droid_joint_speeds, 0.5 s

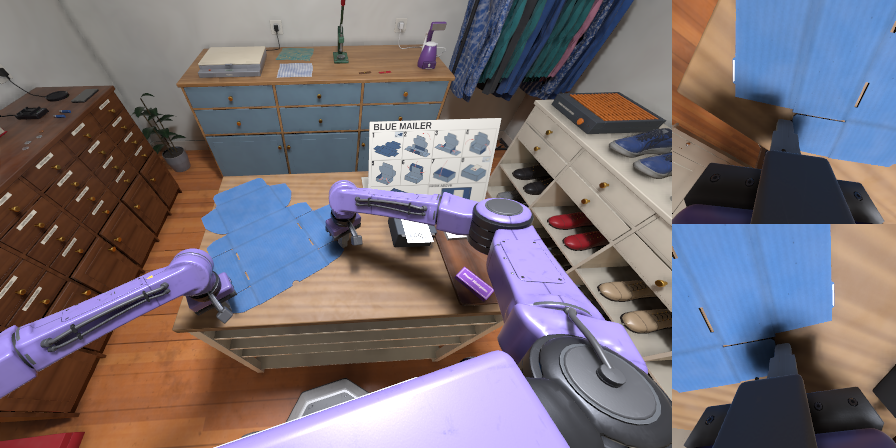R joints 73 35 88 83 -77 -91 59, 546 -162 872, 1 -1 -100, 30 -95 1, 0. L joints 69 55 86 113 -83 -90 105, 428 202 872, 0 1 -100, 30 -95 0, 0. Torso joints 827. Base. Head -16 52. Camera 123 -21 1536, 59 -17 -79, -27 -96 0

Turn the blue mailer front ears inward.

[0.00, 0.26, -0.12, 0.64, -0.14, 0.01, 0.73, 1.00, -0.03, 0.16, 0.00, 0.11, -0.04, 0.03, -0.38, 1.00, 0.001, 0.000, 0.000, 0.000, 0.00, 0.00]
